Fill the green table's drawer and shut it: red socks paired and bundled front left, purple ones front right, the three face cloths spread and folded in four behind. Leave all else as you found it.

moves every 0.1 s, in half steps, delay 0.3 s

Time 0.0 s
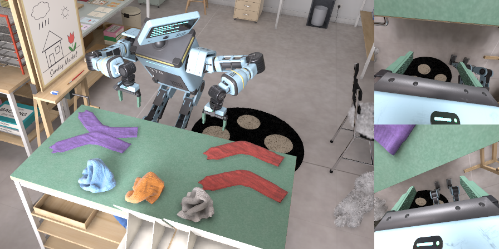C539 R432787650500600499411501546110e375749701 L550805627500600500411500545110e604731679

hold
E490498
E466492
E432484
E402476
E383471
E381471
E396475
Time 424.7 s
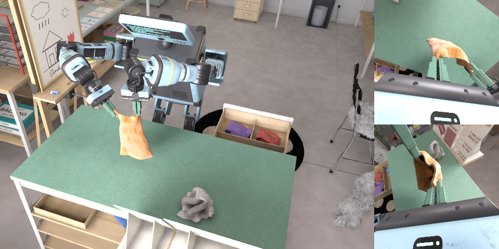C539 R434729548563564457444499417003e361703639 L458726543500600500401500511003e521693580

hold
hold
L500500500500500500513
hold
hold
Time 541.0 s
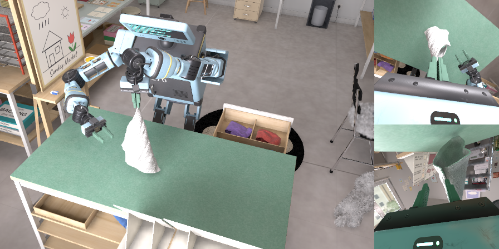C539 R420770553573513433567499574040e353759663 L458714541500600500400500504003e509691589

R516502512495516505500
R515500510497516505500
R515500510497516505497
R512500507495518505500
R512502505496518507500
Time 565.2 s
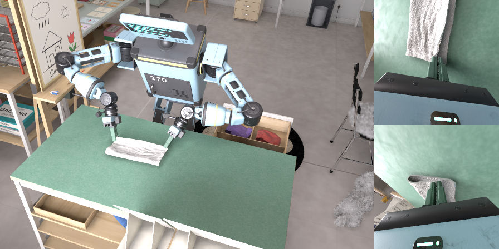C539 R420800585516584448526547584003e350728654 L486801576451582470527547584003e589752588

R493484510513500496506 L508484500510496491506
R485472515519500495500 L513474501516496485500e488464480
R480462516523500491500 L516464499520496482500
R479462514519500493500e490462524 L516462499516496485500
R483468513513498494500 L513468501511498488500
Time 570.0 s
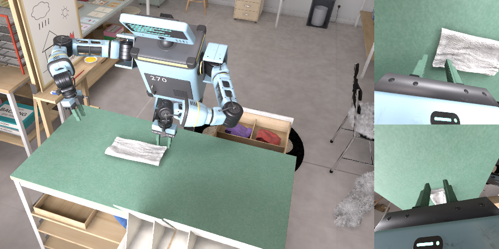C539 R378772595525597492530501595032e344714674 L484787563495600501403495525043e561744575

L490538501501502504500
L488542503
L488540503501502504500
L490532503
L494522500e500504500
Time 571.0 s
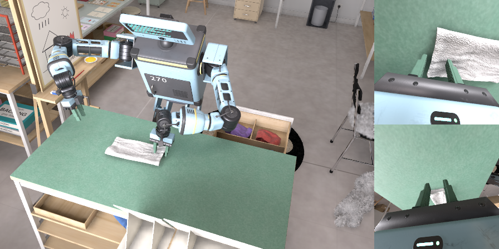C539 R378772595525597492530501595032e344715674 L481801564492600502404492526049e560750576

hold
L500502500
L500506500
L500508500
L500508500
L500508500
L500508500
L500508500
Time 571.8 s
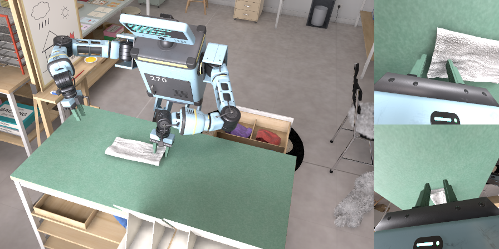C539 R378772595525597492530501595032e344715674 L481802564492600502404492526049e560751576

L498508501
L498508501
L500508500
L498506501501500502492
L496504501
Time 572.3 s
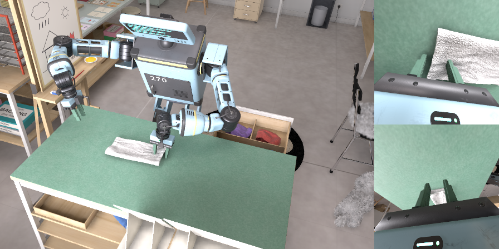C539 R378772595525597492530501595032e344715674 L481804564492600502404492526049e560752577

L494502502500500500485
L494502502
L494504502499500498490
L494504502499500498490
L494506502499500498494
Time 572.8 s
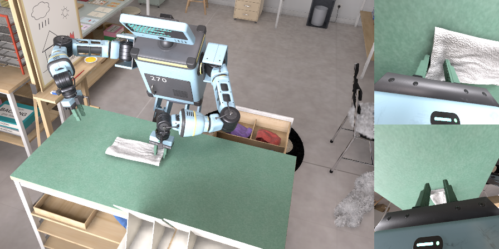C539 R378772595525597492530501595032e344715674 L480805564491600502404491526034e559753577

L492508502500500500500
L494508502500500500492
L495506504
L495508504501500498493
L492508502502500499493
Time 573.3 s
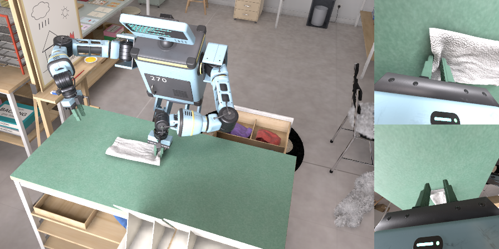C539 R378772595525597492530501595032e344715674 L478805565491600502404491527019e557753577

L492508502
L493508504
L493508504
hold
hold
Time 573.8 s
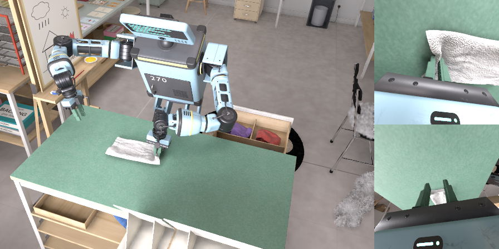C539 R378772595525597492530501595032e344715674 L476805565491600502404491527008e556753577

hold
L499496502499500498500
L497482503499500496500
L492466502498500494500
L488454503500500494500
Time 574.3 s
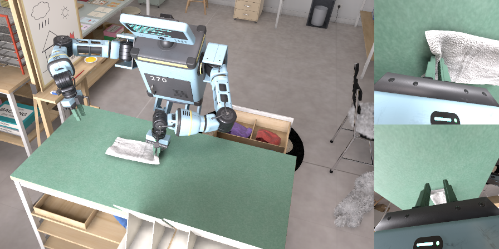C539 R378772595525597492530501595032e344715674 L475805565491600502404491526008e555753577

L485450504500500494500
L483452505498500494490
L474452505498500494500
L469456509498500494500
L465462510
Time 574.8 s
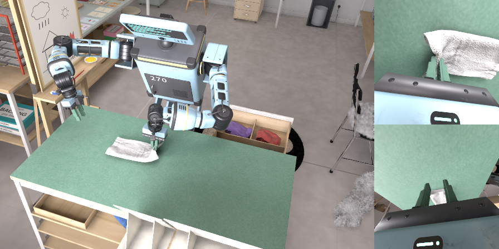C539 R378772595525597492530501595032e344715674 L473795566496600501404496527006e550748575

L462468511499500498500
L458474512499500498500e454476501
L455480511e454466501
L459486510e463464500
L469494509e473478501
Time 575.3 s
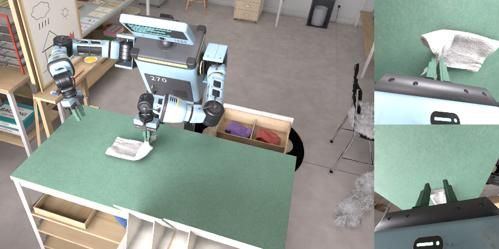C539 R378772595525597492530501595032e344715674 L463783569500600500404500527005e539742573

L485498504
hold
hold
hold
hold
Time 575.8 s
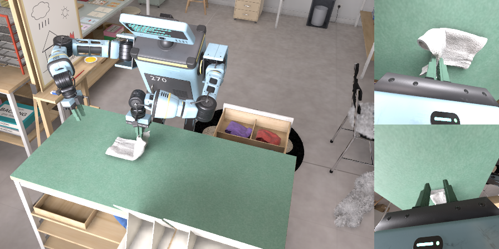C539 R378772595525597492530501595032e344714674 L455781570500600500404500526005e530736574

L490500503
L479500506
L465504510500502500500
L457508510
L455510511500502500500
L455512511500502500500
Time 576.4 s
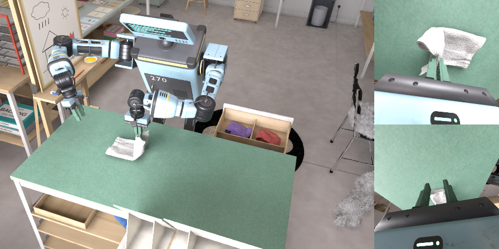C539 R378772595525597492530501595032e344714674 L453781571500600500404500527005e528736574

L460516512
L462520511500502500500
L463526508
L465530508500502500500
L465532510
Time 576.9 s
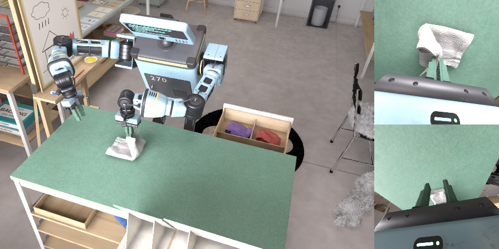C539 R378772595525597492530501595032e344714674 L441784574500600500404500528005e516737578

L465534510
L465532508
L467530507
L475524507
L483518505
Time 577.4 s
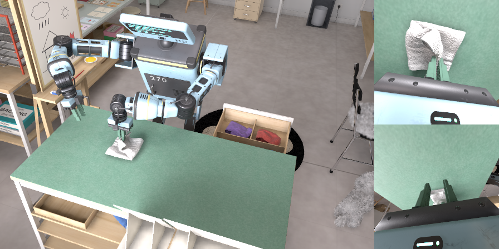C539 R378772595525597492530501595032e344714674 L431792576501600500404500529005e507740583

L490508503
hold
L500500500
hold
hold
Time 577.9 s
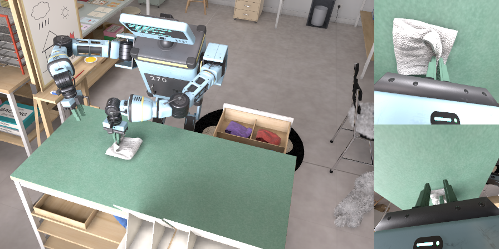C539 R378772595525597492530501595032e344714674 L425798578500600500404500529005e500742587

L500500500500502500500
L498504501
L494512502
L490514503500500500510
L488510503
L487496504501502502517e488488503
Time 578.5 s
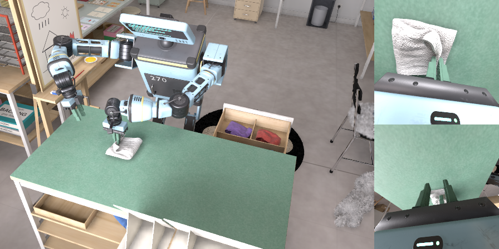C539 R378772595525597492530501595032e344714674 L425799578500600500405500530005e500742588

L485482504e485484504
L487472504500500500509e485482506
L494470502
L500466500500500500508
L502464499
